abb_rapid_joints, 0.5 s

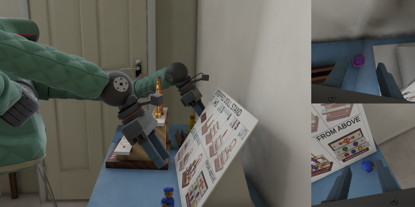R joints 41 136 -56 124 -90 41 47, 411 -800 166, 44 -34 -83, -61 -80 0, 44. L joints 83 -12 -70 77 -126 83 42, 756 -459 148, 42 -38 -82, -66 -75 1, 50. Torso joints 452. Camera 119 -1446 468, 38 90 -22, 92 -39 -1
T_ROB_R: MoveAbsJ [40.6,135.8,-55.8,124.4,-90.4,41.3,47.2], vmax, fine, tool0;
T_ROB_R: g_MoveTo 43.9;
T_ROB_L: MoveAbsJ [83.0,-11.7,-70.1,77.3,-125.6,82.6,42.3], vmax, fine, tool0;
T_ROB_L: g_MoveTo 50.4;
Set_torso [451.8];

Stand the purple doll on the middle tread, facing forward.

T_ROB_L: MoveAbsJ [82.6,-12.6,-72.0,76.0,-128.2,84.2,47.8], vmax, fine, tool0;
